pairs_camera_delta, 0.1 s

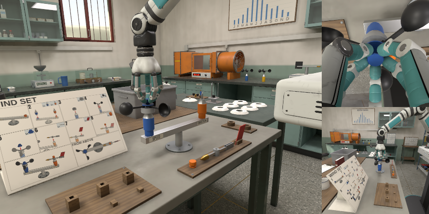R -48 -31 767, 4 97 23, 95 4 -31, 21, tips 0 -19 146, 17 -6 146, 11 15 146, -11 15 146, -17 -6 146. Base. Camera 380, -3 -97 -22

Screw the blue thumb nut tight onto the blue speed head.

position x=+0 y=+0 z=+0 rotation rx=-0.1 ry=-6.4 rz=-1.1 grip=+1 thumb thumb_x=+0 thumb_y=+0 thumb_z=+0 index index_x=+0 index_y=+0 index_z=+0 middle middle_x=+0 middle_y=+0 middle_z=+0 ring ring_x=+1 ring_y=+0 ring_z=-1 little little_x=+0 little_y=+0 little_z=-1 | base forward=+0 left=+0 turn_left=+0.0
